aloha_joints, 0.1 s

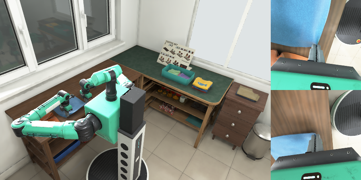R joints 71 41 -74 125 -102 100 -3, 457 -142 801, 3 0 -100, -99 11 -3, 2. L joints 85 31 -90 117 84 -90 -9, 475 67 801, 3 -1 -100, -99 10 -3, 2. Torso joints 481. Base. Camera -586 789 1963, 40 -69 -60, -84 -53 5
[1.487, 0.535, -1.563, 2.045, 1.458, -1.565, -0.160, 0.02, 1.248, 0.719, -1.295, 2.181, -1.775, 1.749, -0.049, 0.02, 0.481, 0.000, 0.000, 0.000]

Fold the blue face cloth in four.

[1.516, 0.527, -1.542, 2.006, 1.515, -1.588, -0.184, 0.01, 1.290, 0.711, -1.287, 2.147, -1.722, 1.764, -0.071, 0.00, 0.482, 0.000, 0.000, 0.000]
